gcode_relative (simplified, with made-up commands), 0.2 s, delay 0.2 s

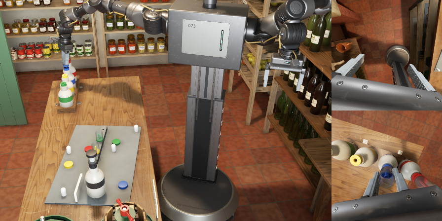R -80 -862 214, 12 -9 -99, -62 -78 0, 34. L 430 344 504, 0 0 -100, 0 -100 0, 110. Base. Camera 1708 202 1187, -81 -20 -55, -24 97 1

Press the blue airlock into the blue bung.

T1 G91 G1 X0.7 Y0.0 Z-7.9 A0.0 B0.0 C0.0 S21.7
